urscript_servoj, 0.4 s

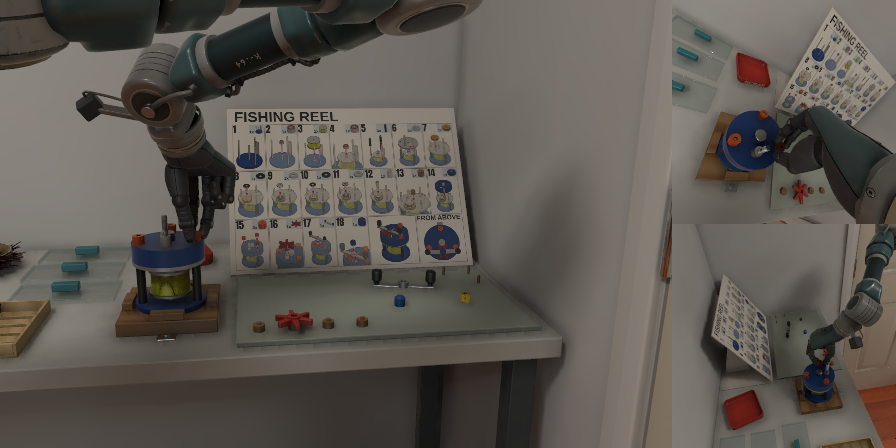R joints 105 67 -123 126 -136 67 -88, 486 -250 130, -1 0 -100, 95 -33 -1, 8, tips 15 36 124, 24 58 126, 6 59 126, -10 41 60, -21 40 55. Torso joints 770. Base. Camera -369 -321 361, 96 -14 -26, -14 -99 1
servoj([1.8255, 1.1671, -2.1535, 2.1933, -2.3820, 1.1746, -1.5381])
rq_move(235)
set_thumb([0.015, 0.036, 0.124])
set_index([0.024, 0.058, 0.126])
set_middle([0.006, 0.059, 0.126])
set_ring([-0.010, 0.041, 0.060])
set_little([-0.021, 0.040, 0.055])
set_torso([0.770])
set_base([0.000, 0.000, 0.0000])

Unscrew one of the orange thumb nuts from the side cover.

servoj([1.8805, 1.2934, -2.1845, 2.1433, -2.2243, 0.8243, -2.1618])
rq_move(255)
set_thumb([0.015, 0.040, 0.123])
set_index([0.023, 0.054, 0.125])
set_middle([0.006, 0.055, 0.125])
set_ring([-0.011, 0.042, 0.059])
set_little([-0.021, 0.041, 0.054])
set_base([0.000, 0.000, 0.0005])
